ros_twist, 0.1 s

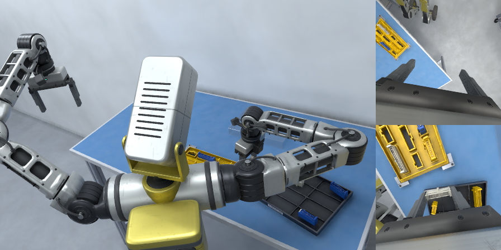R 328 -253 100, 12 12 -99, 69 -72 0, 58. L 347 328 439, 0 0 -100, 0 100 0, 110. Base. Camera -566 -153 927, 82 8 -57, -2 -99 -17

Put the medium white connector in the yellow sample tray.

right_twist: {linear: {x: 0.107, y: 0.182, z: -0.001}, angular: {x: -0.01, y: 0.03, z: -1.73}}
right_gripper: {position: 0.049}
left_twist: {linear: {x: 0.000, y: 0.000, z: 0.000}, angular: {x: 0.00, y: 0.00, z: 0.00}}
left_gripper: {position: 0.110}
cmd_vel: {linear: {x: 0.000, y: 0.000}, angular: {z: 0.00}}
